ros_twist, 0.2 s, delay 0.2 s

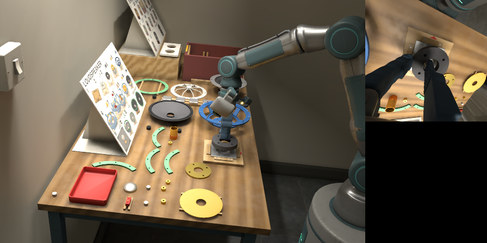R 512 -14 68, -11 20 -97, -38 90 23, 31. Base. Camera 185 1121 762, 35 -80 -49, -90 -44 8

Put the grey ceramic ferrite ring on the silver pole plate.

twist: {linear: {x: -0.001, y: -0.002, z: -0.028}, angular: {x: 0.00, y: 0.00, z: 0.00}}
gripper: {position: 0.022}
cmd_vel: {linear: {x: 0.000, y: 0.000}, angular: {z: 0.00}}
